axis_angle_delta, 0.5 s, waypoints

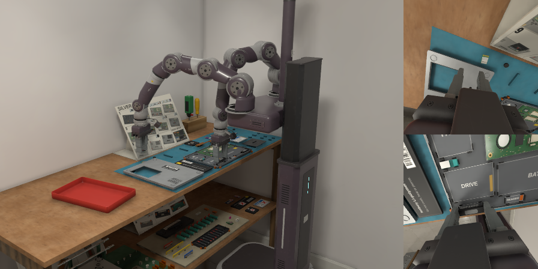R 218 111 40, -1 -1 -100, -1 -100 1, 59. L 521 352 91, 1 0 -100, 15 -99 0, 34. Base. Camera -928 1764 785, 58 -76 -30, -80 -61 0

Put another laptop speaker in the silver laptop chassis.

right position: 0.0 0.0 -0.4; rotation: 0.45 -0.89 0.01 0.1; gripper: 5.4
left position: 0.0 0.0 0.1; rotation: 0.07 -0.87 -0.49 0.3
base: 0.0 0.0 0.0
